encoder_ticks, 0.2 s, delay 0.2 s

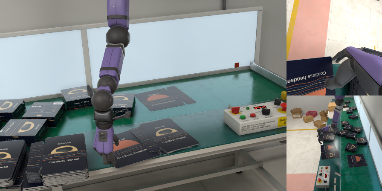R joints 102 10 59 1 -69 6, -61 -363 56, 20 57 -80, -26 -75 -60, 63, tips 15 9 122, 24 87 123, 6 87 123, -9 31 79, -18 32 70. Torso joints 535. Base. Camera 25 -1637 822, 3 92 -39, 100 -5 -5
3211,2167,2717,2055,1259,2122,63,15,9,122,24,87,123,6,87,123,-9,31,79,-18,32,70,535,0,0,2048

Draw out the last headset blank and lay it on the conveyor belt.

3192,2234,2601,2051,1310,2145,63,15,9,122,24,87,123,6,87,123,-9,32,78,-18,32,71,535,0,0,2048
